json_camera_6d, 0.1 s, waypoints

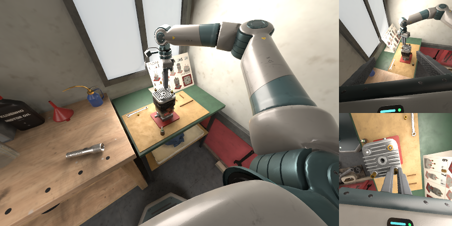R -24 -170 694, 0 68 73, -25 -71 66, 12. L -363 -173 151, 45 -17 88, 85 40 -36, 128. Base. Head -24 47. Camera 644, 0 -68 -73
{"right": {"position": [-0.024, -0.170, 0.694], "rotation": [-0.969, 0.179, -0.168, -0.245, -0.709, 0.662], "gripper": 0.012}, "left": {"position": [-0.363, -0.173, 0.151], "rotation": [0.286, -0.903, -0.322, 0.846, 0.396, -0.358], "gripper": 0.128}, "base": [0.000, 0.000, 0.000], "head": [-0.427, 0.817]}

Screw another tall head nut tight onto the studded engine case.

{"right": {"position": [-0.024, -0.171, 0.694], "rotation": [-0.988, -0.115, 0.107, 0.157, -0.721, 0.675], "gripper": 0.006}, "left": {"position": [-0.363, -0.173, 0.151], "rotation": [0.287, -0.902, -0.322, 0.845, 0.397, -0.358], "gripper": 0.128}, "base": [0.000, 0.000, 0.000], "head": [-0.427, 0.816]}
